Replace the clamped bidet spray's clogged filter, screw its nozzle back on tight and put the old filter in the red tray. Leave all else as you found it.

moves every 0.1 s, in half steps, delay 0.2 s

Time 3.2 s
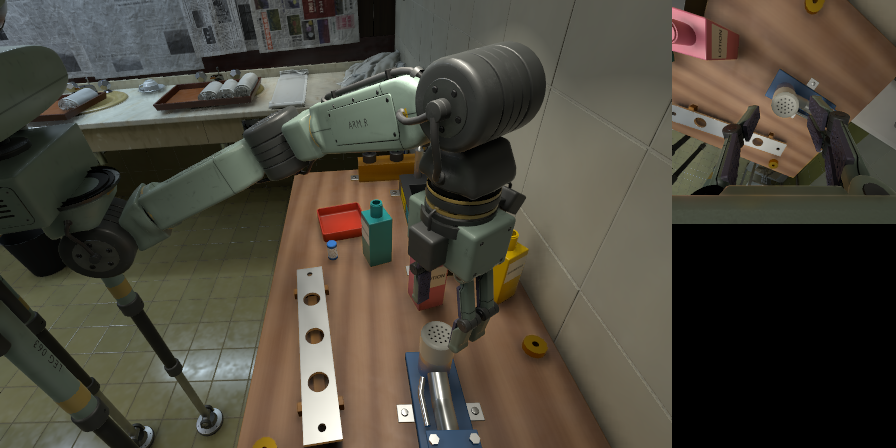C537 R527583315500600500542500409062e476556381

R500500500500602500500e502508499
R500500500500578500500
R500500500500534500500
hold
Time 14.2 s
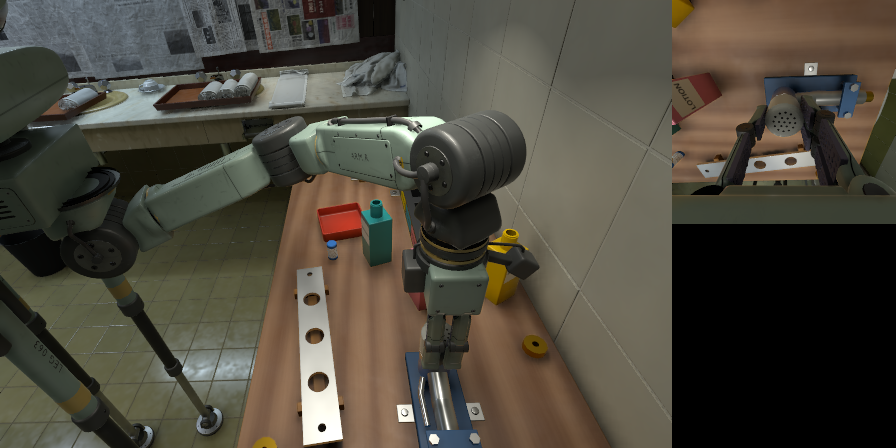C537 R526595314500600500505500400041e477562385

R502500499500390500500e494484501
R502500499500392500500
R502500499501392502500e493484499
R501500502500390500500
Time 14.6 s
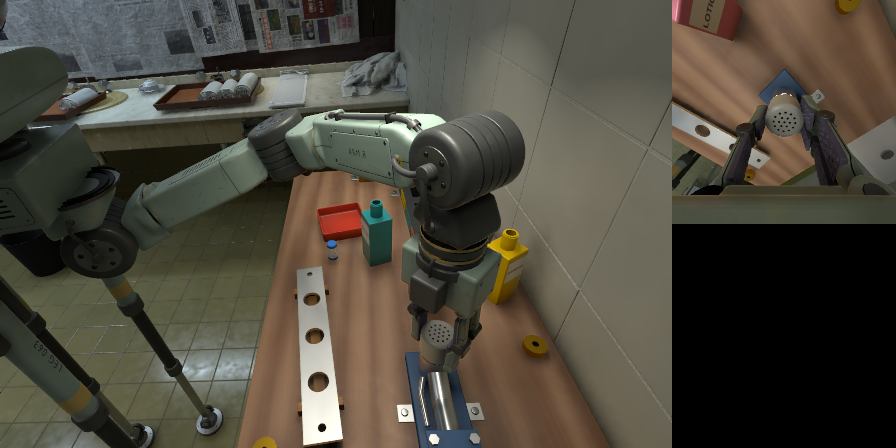C537 R526595314500600500577500436041e476559385

R501500502500390500500e494482501
R501500502501390502500
R501500502500390500500e493482499
R501500502500392500500
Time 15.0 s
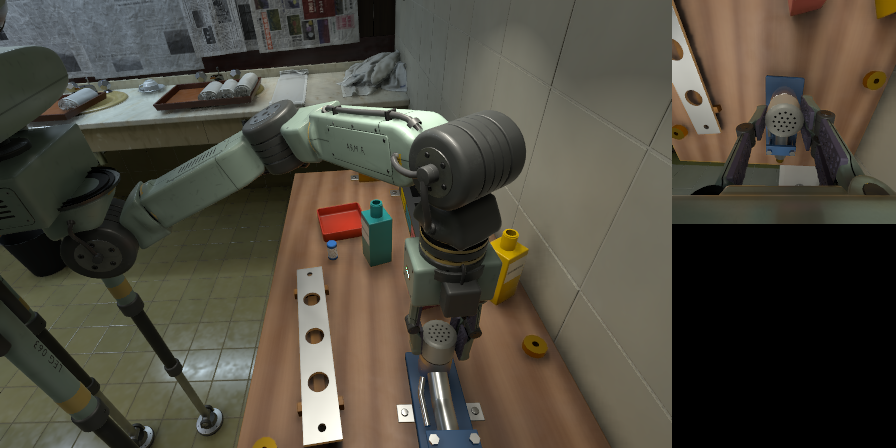C537 R526595314500600500599500515041e475556385

R501500502498390501500e492478497
R501500502498390501500
R501500502498390501500e501502502
R501500502498392501500
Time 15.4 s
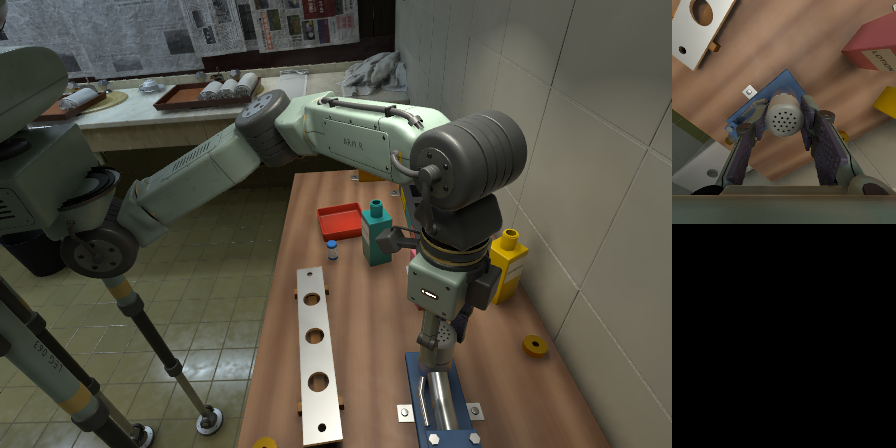C537 R526595314500600500564499576041e473552385

R501500502500394500500e500504504
R501500502500390500500
R501500502500390500500
R498500501499390498500e500502504
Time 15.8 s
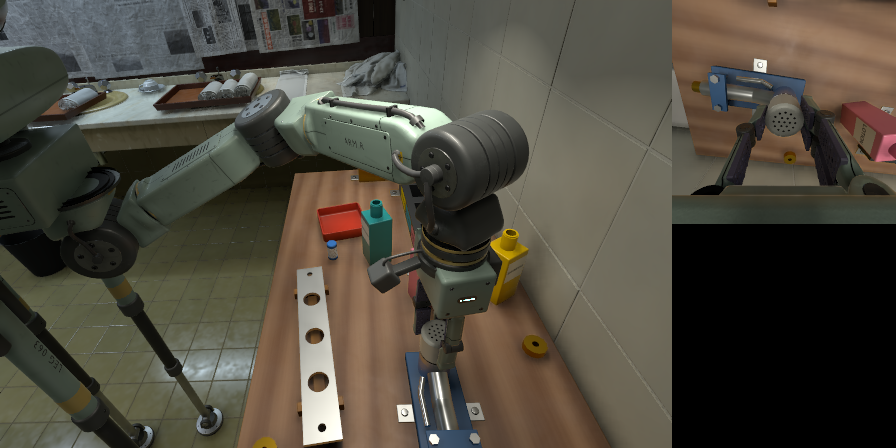C537 R526595314500600500478500597041e473552385

R498500501499390498500
R498500501500392500500
R500500500500392500500
R500500500499390498500
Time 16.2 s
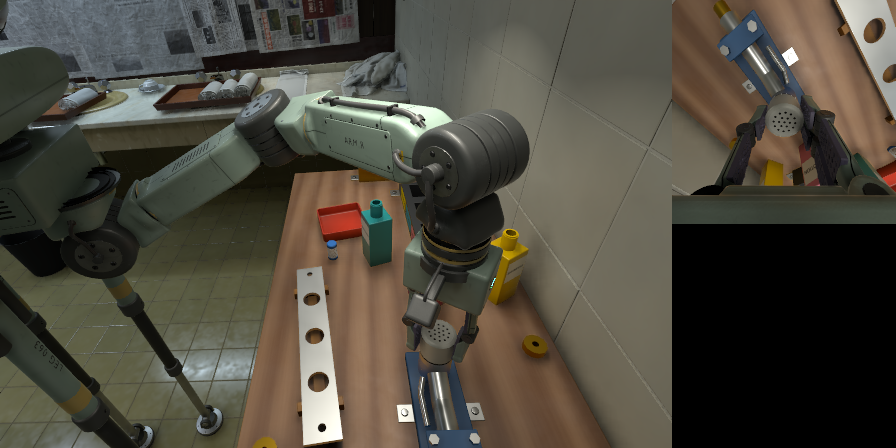C537 R526595314500600500413499549041e473551385

R500500500500398500500e489480500
R500500500500436500500
hold
hold
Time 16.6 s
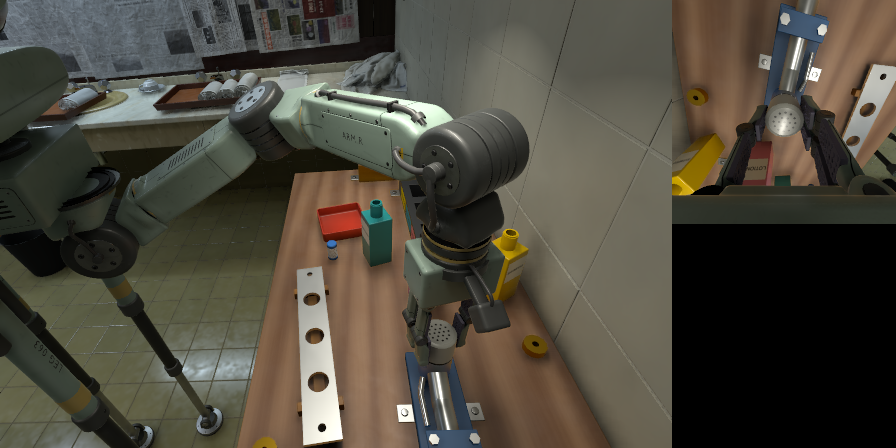C537 R526595314499600500403499474041e472548384

hold
R500500500500500500510
hold
hold
hold
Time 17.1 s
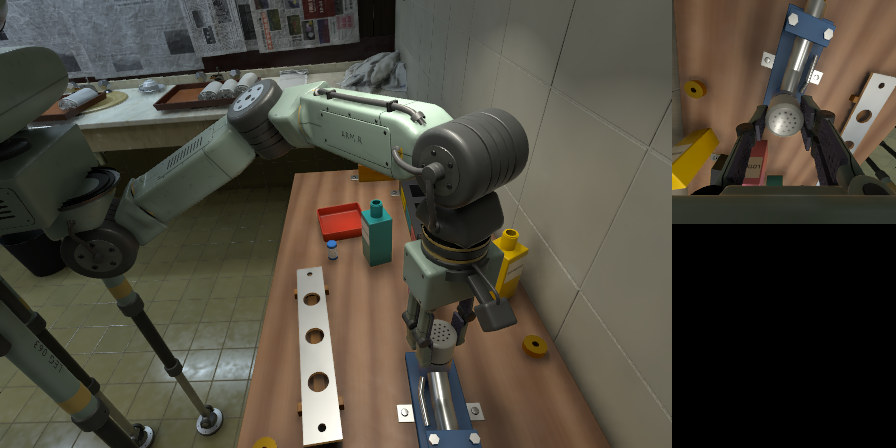C537 R526595314499600500404499471041e471548384

hold
hold
R500500500500524500500
R500500500500568500500
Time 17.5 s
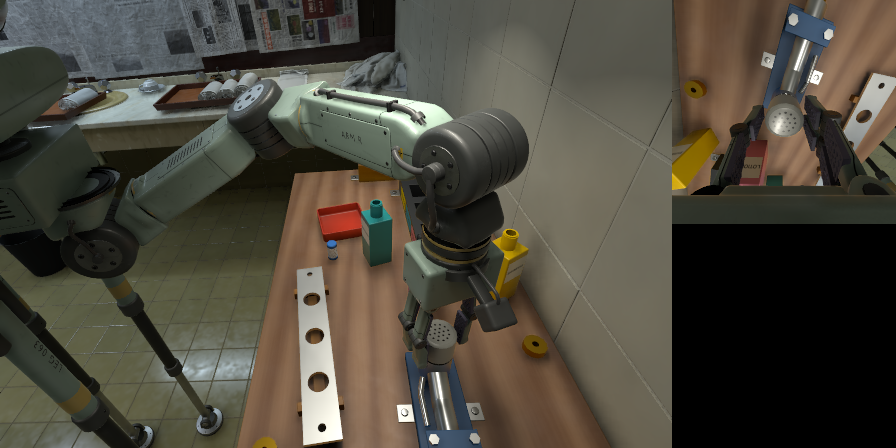C537 R526595314499600500404499471051e471548384

R500500500499598498500e508516503
R500502500499610498500
R500500500500612500500e509518501
R500500500500608500500
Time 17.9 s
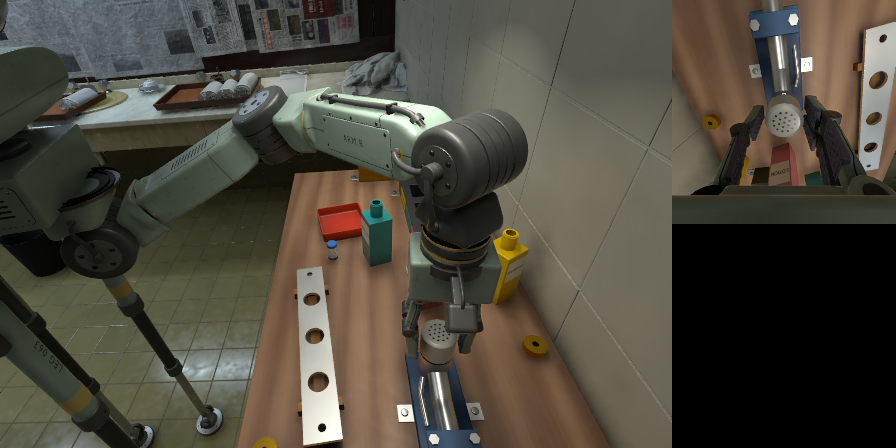C537 R526595314500600500403500525051e472550385

R500500500500606500500e508516499
R500500500502608499500
R499500498500608500500e506516499
R500502500500608500500
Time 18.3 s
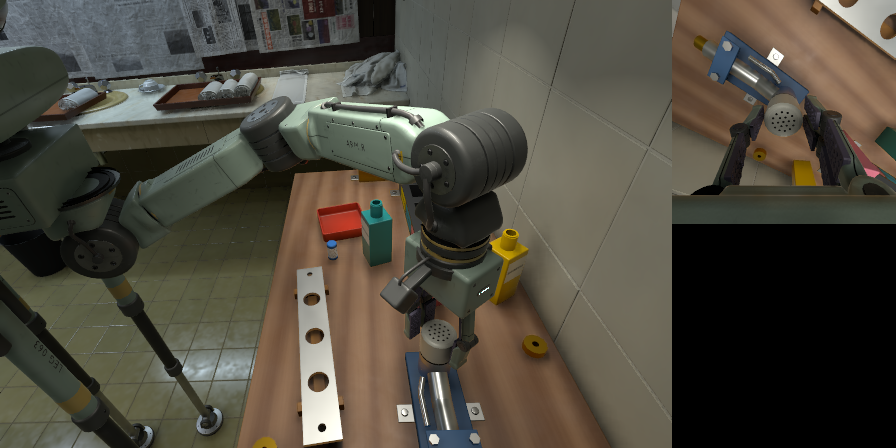C537 R526595314500600500454500589051e474554385

R500502500500610500500e506514499
R500500500500608500500
R500500500500610500500e506512498
R500500500500608500500
